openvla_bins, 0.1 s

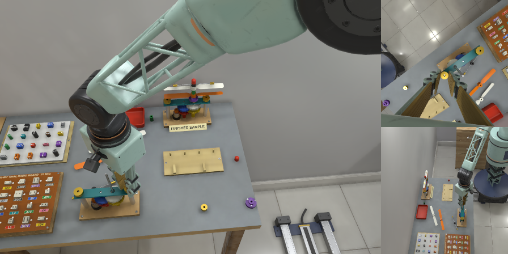R -174 160 847, -1 63 78, -78 -49 39, 24. Base. Camera 879, 1 -63 -78

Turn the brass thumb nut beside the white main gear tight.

128 127 127 128 132 133 0 128 128 128
